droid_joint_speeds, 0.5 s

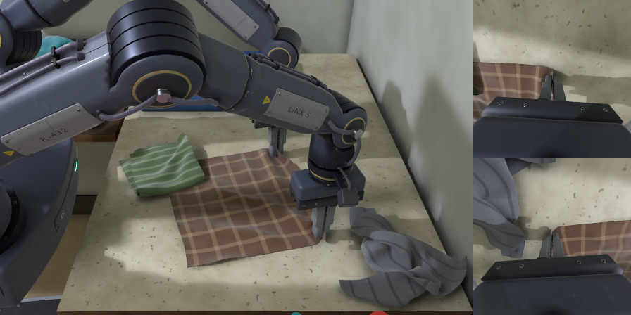R joints -4 65 6 62 -30 59 -73, 613 -123 14, 0 0 -100, -99 -11 0, 3. L joints -13 60 -9 73 -16 51 -62, 578 119 18, 0 0 -100, 99 15 0, 4. Torso joints 488. Base. Camera 398 -712 611, 9 80 -59, 99 -11 0

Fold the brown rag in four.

[-0.02, -0.11, 0.01, 0.07, 0.01, 0.05, -0.01, 0.97, -0.03, -0.11, 0.00, 0.06, -0.01, 0.04, 0.00, 0.97, 0.001, 0.000, 0.000, 0.000]
